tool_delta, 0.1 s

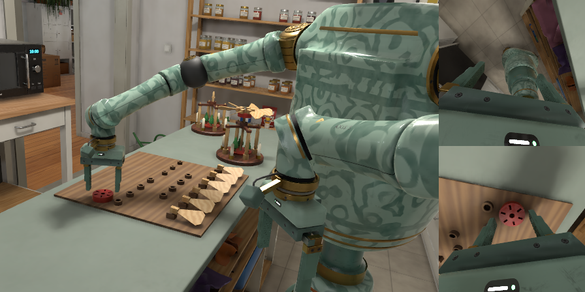R -289 458 957, -1 100 0, -100 -1 -7, 69. L 134 344 503, 1 100 0, -38 0 92, 110. Base. Camera 504, 3 30 95, 100 -10 0

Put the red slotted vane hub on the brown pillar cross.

R500500513500501499500 L500500500 B500500500
